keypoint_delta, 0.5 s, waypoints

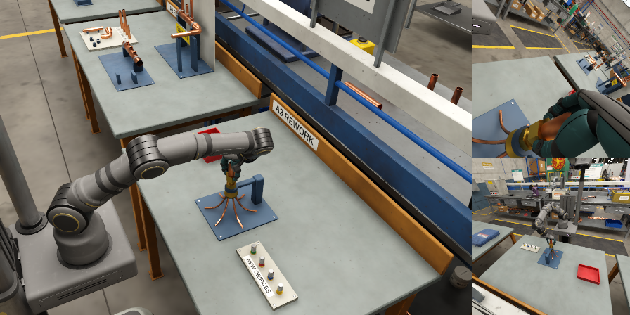R 11 857 977, 1 100 0, -62 0 78, 27, tips 13 20 104, 20 60 105, 6 59 105. Base. Camera 1024, 2 63 78, 100 -3 0

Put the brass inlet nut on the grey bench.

R501496500496501517502500482t500515496i499491498m500493498 B500500500
